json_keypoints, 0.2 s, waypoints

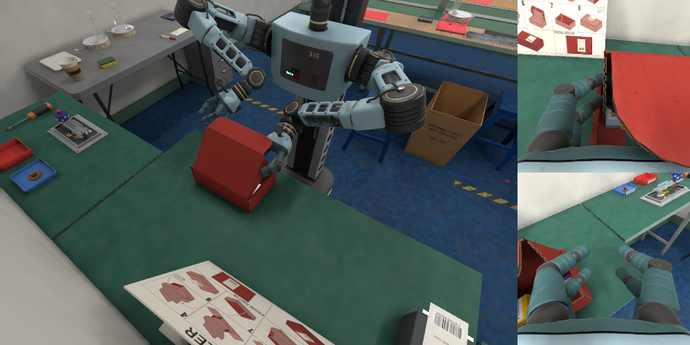R 453 -188 951, 80 -41 -44, -51 -85 -13, 36, tips 19 -26 131, 19 26 131, -19 26 131, -19 -26 131. L 517 98 927, 94 4 -34, 7 -100 6, 0, tips 19 6 130, 19 -6 130, -19 -6 131, -19 6 130. Base. Camera 893 361 1489, -50 -37 -78, -58 81 -1
{"right": {"points": [357.1, -139.1, 1003.7, 467.2, -164.3, 954.4, 438.6, -212.3, 947.2], "thumb": [18.8, -26.4, 130.9], "index": [18.6, 26.1, 131.1], "middle": [-18.6, 25.7, 131.1], "ring": [-18.6, -26.0, 131.2]}, "left": {"points": [404.4, 92.7, 968.1, 517.8, 88.0, 927.8, 516.4, 108.0, 926.6], "thumb": [18.6, 6.3, 130.3], "index": [18.6, -5.5, 130.5], "middle": [-18.6, -5.9, 130.6], "ring": [-18.6, 6.2, 130.4]}, "base": [0.0, 0.0, 0.000]}

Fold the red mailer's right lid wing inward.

{"right": {"points": [398.4, -149.6, 1077.3, 498.4, -176.3, 1005.1, 442.2, -228.1, 988.7], "thumb": [18.8, -37.5, 130.8], "index": [18.6, 37.2, 131.1], "middle": [-18.6, 36.7, 131.1], "ring": [-18.6, -37.1, 131.1]}, "left": {"points": [405.7, 92.3, 967.2, 518.9, 88.1, 926.3, 517.4, 108.3, 925.2], "thumb": [18.6, -21.7, 112.0], "index": [18.6, 35.4, 92.0], "middle": [-18.6, 34.2, 95.0], "ring": [-18.6, -31.1, 100.3]}, "base": [0.2, -0.1, 0.000]}
